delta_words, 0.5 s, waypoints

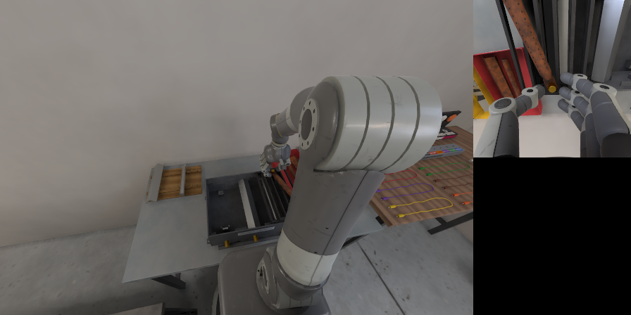R 182 600 506, 6 99 10, -100 6 -5, 27, tips 0 -26 176, 30 24 178, 0 24 178, -30 24 178. Base. Camera 789, 0 72 70, 100 0 0

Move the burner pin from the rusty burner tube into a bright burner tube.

R down 10 near 2 ccw 1 close 15t500508500i500492500m500493500r500492500 B500500500
